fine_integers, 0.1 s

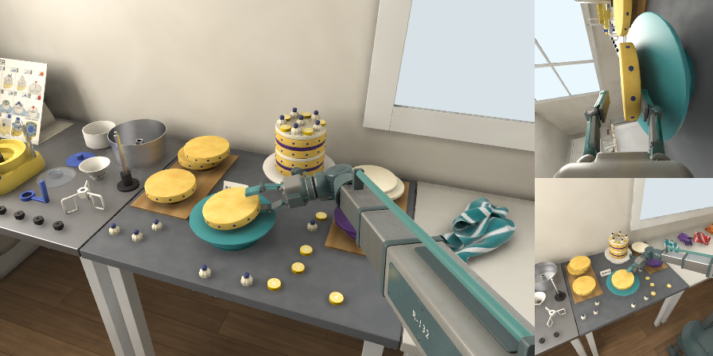R 568 -540 887, 91 33 -25, -24 -9 -97, 47. Base. Camera 240 240 1523, 29 -78 -56, -94 -34 -1
56776,-54034,88656,-15690,10984,-8479,4688,0,0,0

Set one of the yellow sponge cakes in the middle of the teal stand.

56817,-54067,88655,-15930,11181,-8315,4683,-15,-3,0
